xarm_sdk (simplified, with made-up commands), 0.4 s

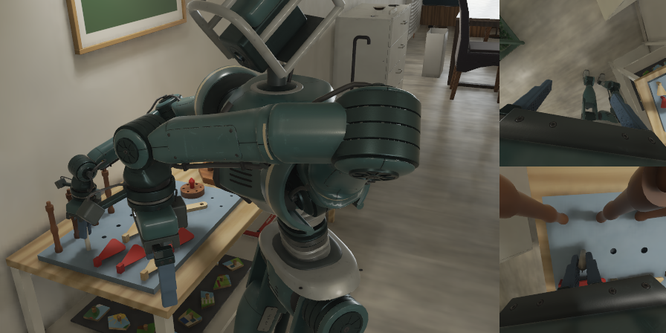R 432 -455 836, 12 -8 -99, -56 -83 0, 13. L 329 256 1158, 0 0 -100, 0 -100 0, 110. Base. Camera 411 876 1613, -31 -85 -42, -93 35 -3
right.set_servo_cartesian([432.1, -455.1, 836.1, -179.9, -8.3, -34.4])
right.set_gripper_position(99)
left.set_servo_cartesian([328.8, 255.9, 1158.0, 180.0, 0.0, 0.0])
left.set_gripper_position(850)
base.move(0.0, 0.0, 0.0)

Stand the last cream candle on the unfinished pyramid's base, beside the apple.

right.set_servo_cartesian([421.2, -469.6, 926.2, -179.9, -8.5, -36.2])
right.set_gripper_position(0)
left.set_servo_cartesian([328.6, 256.1, 1158.1, 180.0, 0.0, 0.0])
